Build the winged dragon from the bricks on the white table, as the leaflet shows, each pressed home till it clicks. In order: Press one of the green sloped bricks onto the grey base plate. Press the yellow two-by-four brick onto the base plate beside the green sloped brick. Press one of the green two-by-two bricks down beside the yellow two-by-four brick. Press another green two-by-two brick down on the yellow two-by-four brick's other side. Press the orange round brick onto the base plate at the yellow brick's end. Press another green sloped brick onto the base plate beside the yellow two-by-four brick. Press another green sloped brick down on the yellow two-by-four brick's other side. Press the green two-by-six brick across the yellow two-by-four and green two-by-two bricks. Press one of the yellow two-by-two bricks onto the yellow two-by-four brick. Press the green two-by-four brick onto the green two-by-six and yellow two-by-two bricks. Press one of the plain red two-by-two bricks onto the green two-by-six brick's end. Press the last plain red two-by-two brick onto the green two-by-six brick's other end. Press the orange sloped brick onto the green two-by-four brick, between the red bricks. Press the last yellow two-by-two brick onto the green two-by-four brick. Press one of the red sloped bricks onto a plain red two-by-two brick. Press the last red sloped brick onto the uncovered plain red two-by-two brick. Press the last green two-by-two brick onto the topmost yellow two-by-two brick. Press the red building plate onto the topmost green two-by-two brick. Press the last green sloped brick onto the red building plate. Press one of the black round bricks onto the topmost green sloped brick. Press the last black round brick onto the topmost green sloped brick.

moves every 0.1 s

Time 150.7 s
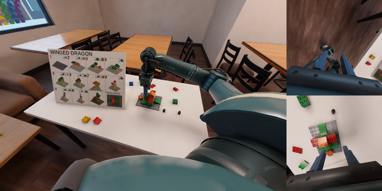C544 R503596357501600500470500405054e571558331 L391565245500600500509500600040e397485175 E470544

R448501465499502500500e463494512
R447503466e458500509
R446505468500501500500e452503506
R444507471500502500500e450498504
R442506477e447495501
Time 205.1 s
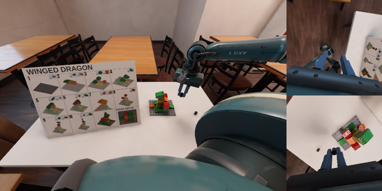C544 R548585342500600500410500543014e610516301 L391565245500600500509500600040e396486174 E470544

R478490514499483500500e480482520
R475496515500484501500e473473520
R466499521500480501500e461468526
R458503526500476501500
R465508520500481501500
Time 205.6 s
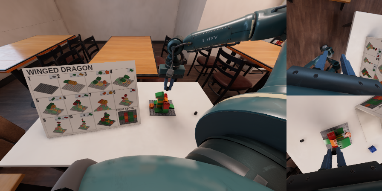C544 R530584353501600499400501507014e591503314 L391565245500600500509500600040e397486175 E470544

R481510511501489501500
R494506505
R499502502
hold
R500500500500500500500
R500501500
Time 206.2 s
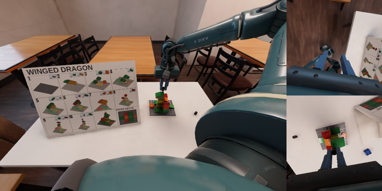C544 R527586355500600500400500501014e586502318 L391565245500600500509500600040e396486175 E470544

R500503500
R501506500
R501506500
R500505500
R500504500
